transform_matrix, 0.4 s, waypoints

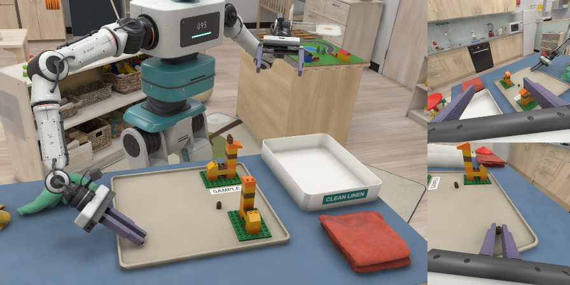R 416 -537 25, 70 42 -57, 52 -86 0, 15. L 417 96 349, 49 -80 -34, -85 -52 -1, 128. Base. Camera 1082 -1072 783, -55 69 -48, 77 64 4
right matrix: 0.493 0.516 0.701 0.416 0.296 -0.857 0.422 -0.537 0.818 0.000 -0.575 0.025; gripper: 0.015
left matrix: 0.170 -0.854 0.492 0.417 -0.296 -0.520 -0.801 0.096 0.940 -0.009 -0.341 0.349; gripper: 0.128
base: 0.000 0.000 0.000

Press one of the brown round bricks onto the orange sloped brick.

right matrix: 0.474 0.537 0.698 0.426 0.299 -0.844 0.446 -0.518 0.828 -0.002 -0.560 0.082; gripper: 0.000
